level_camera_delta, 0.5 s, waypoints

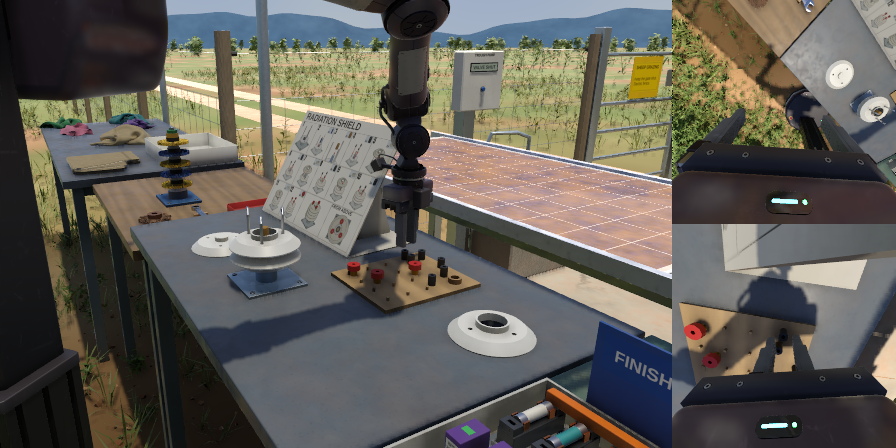R 145 386 1060, 0 100 0, 71 0 71, 24. L -527 -4 1223, 0 100 0, 94 0 -34, 110. Base. Camera 440, 0 32 95, 100 0 0

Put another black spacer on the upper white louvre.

R499514500500500500500 L500500500
